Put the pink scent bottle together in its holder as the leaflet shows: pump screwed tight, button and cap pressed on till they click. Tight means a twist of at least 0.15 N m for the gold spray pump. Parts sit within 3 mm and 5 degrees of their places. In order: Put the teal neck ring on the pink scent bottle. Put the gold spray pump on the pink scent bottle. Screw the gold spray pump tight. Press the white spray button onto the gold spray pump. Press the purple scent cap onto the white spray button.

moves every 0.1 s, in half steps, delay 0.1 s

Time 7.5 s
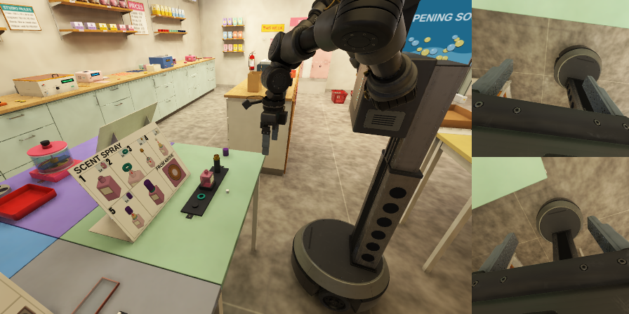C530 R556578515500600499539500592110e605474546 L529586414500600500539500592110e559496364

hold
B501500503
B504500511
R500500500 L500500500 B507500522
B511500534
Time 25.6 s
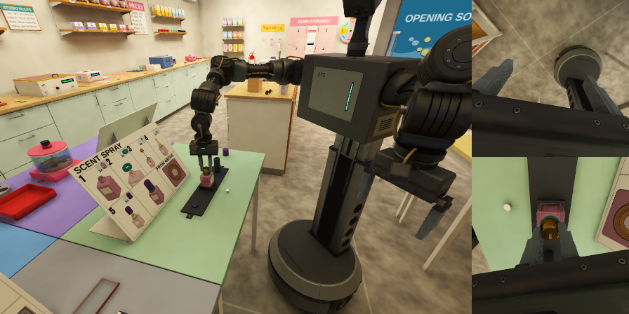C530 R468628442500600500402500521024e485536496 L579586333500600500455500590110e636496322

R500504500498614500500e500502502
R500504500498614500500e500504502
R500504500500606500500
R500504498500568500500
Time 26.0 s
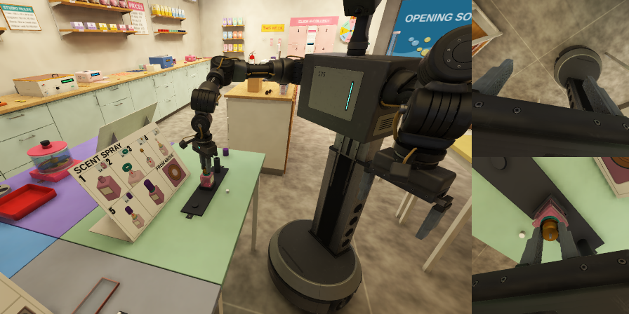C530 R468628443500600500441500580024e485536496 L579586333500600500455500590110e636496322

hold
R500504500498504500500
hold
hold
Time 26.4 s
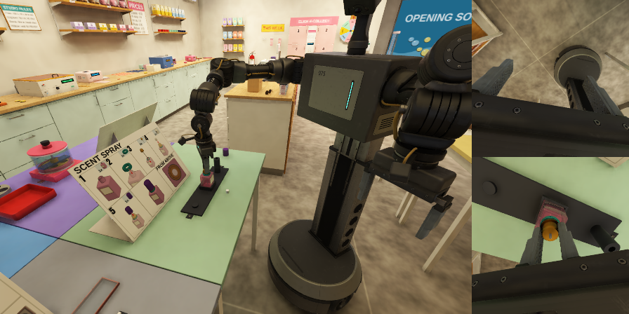C530 R468628443500600500467500595024e485538496 L579586333500600500455500590110e636496322

R500504498500500500516
hold
R500502500
hold
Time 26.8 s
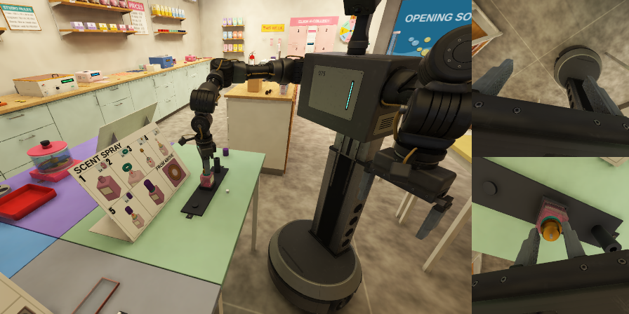C530 R468629442500600500468500595040e485538496 L579586333500600500455500590110e636496322

R500498502500492500500
R502498500500456500500
R500498500500416500500
R500498500500394500500e504472493
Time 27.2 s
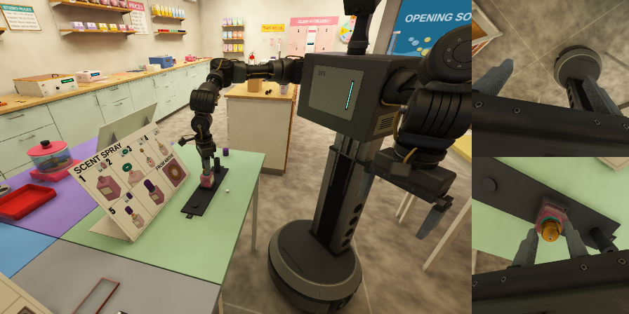C530 R468629442500600500456500590040e485537496 L579586333500600500455500590110e636496322

R500498500502390500500
R502498500502388500500
R502498500500390500500e506474491
R500498500500390498500
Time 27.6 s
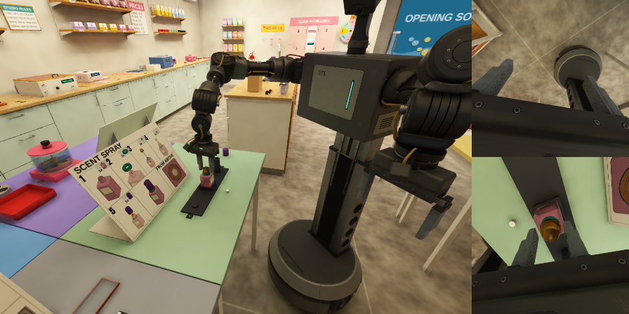C530 R468629442500600500403500522040e486531494 L579586333500600500455500590110e636496322

R500498502500390500500
R500498500500390500500e503488497
R500498500500390500500e500500500
R500500500500390500500
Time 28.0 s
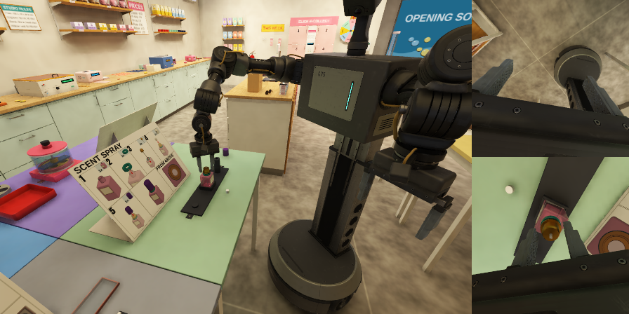C530 R468628442500600500416500446040e487528493 L579586333500600500455500590110e636496322

R500500500500388500500e500500500
R500500500502388500500e500502500
R500500500500388500500
R500500500500390500500e500500500
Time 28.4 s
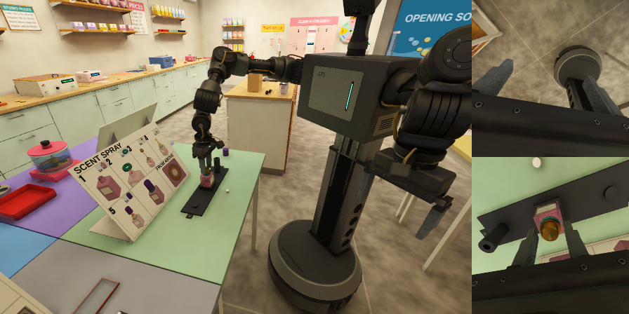C530 R468628442500600500471500404040e487528493 L579586333500600500455500590110e636496322

R502498500500388500500e499502504
R500500502500388500500e500500500
R500500502500390500500e500500502
R500498500500390500500e500498498
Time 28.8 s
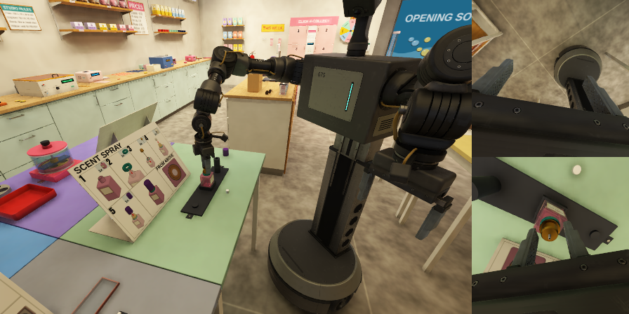C530 R468628442500600500549500413040e487527493 L579586333500600500455500590110e636496322

R500500500500390500500e500500498
R500500500500388500500e500500498
R500500500500390500500e500500500
R500500500500390500500e500500502
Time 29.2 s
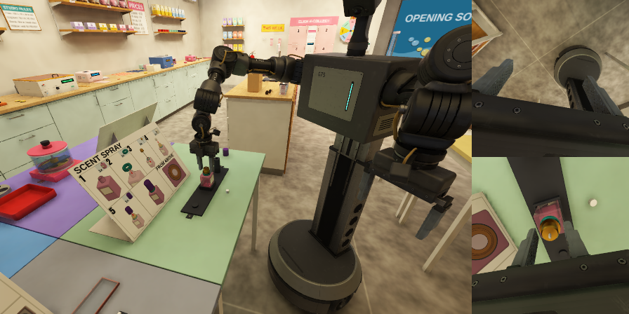C530 R468628442500600500597500475040e487527493 L579586333500600500455500590110e636496322

R500500500500390500500e497506505
R500500500500390500500
R500500502500390500500e500500500
R502500500500388500500
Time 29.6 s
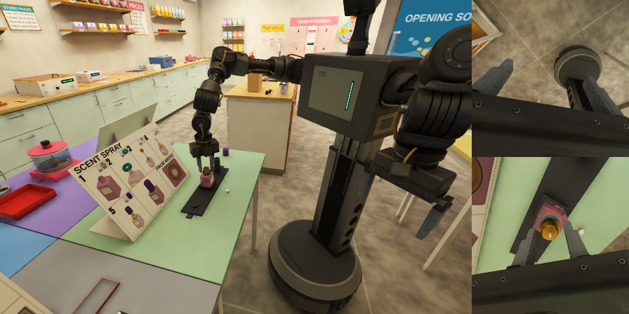C530 R468628442500600500585500552040e487527493 L579586333500600500455500590110e636496322

R500500500500396500500
R500498500500436500500
R502500500500476500500
hold
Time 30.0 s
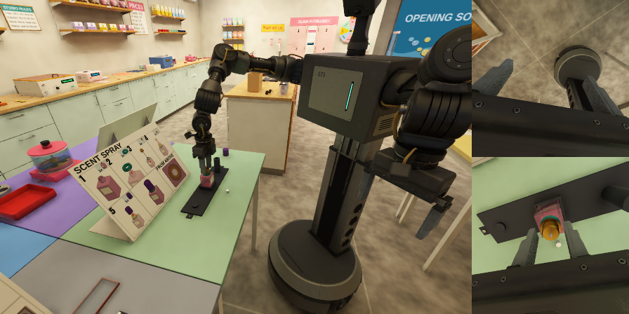C530 R468628442500600500533500594040e488525492 L579586333500600500455500590110e636496322

hold
R500500500500500500478
hold
hold
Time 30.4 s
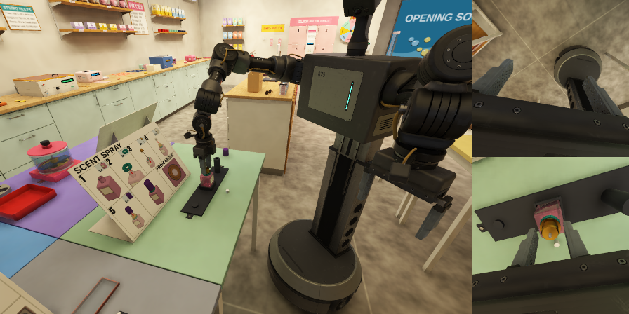C530 R468628442500600500531500595038e488525492 L579586333500600500455500590110e636496322

hold
hold
hold
R500498502500508500491
R500500500500546500500
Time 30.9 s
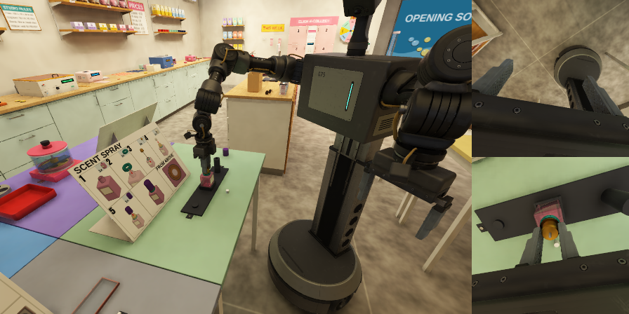C530 R468628442500600500533500594025e488525492 L579586333500600500455500590110e636496322

R500500500500586500500
R500500500500608500500
R500500500500610500500
R500500500500612500500
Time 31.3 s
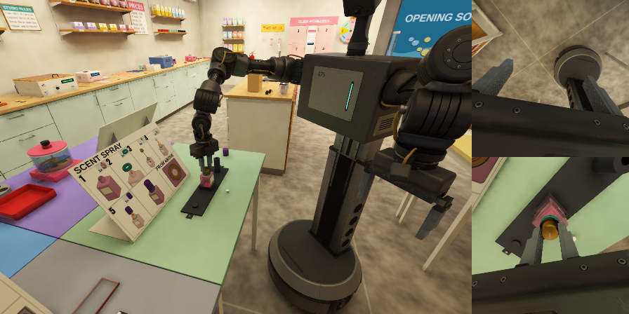C530 R468628442500600500580500560025e487528493 L579586333500600500455500590110e636496322

R500500500500612500500
R502500502498612500500
R502500500498610500500
R502500500500608500500e497514505
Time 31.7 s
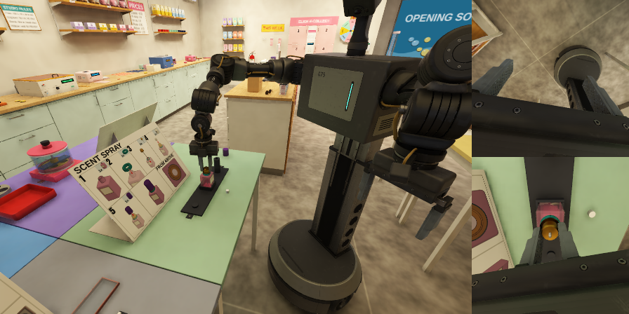C530 R468628442500600500598500483025e486534496 L579586332500600500455500590110e636496322

R502500500500610500500e500504498
R502500500500612500500e500496500
R502500500500612500500
R502500500498610498500e500500500
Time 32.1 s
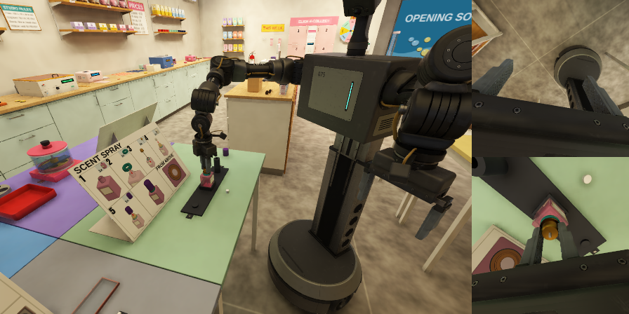C530 R468628442499600500556500417025e485536496 L579586333500600500455500590110e636496322

R500500500498612498500e500492500
R500500500500612500500
R502500500500610500500e500498500
R502500500500612500500
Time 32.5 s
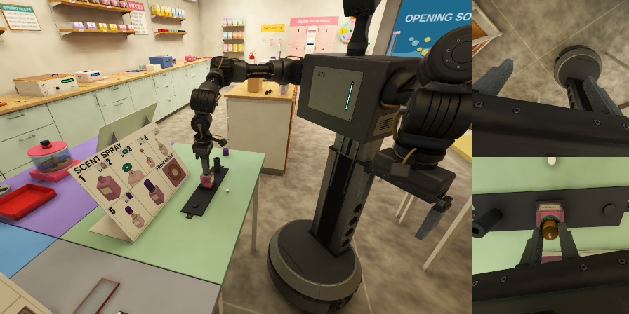C530 R468628442500600500469500405025e485536496 L579586333500600500455500590110e636496322

R500502500500610500500e500500498
R500502500500612500500e500498500
R500502500500612500500e500496500
R500500500500612500500
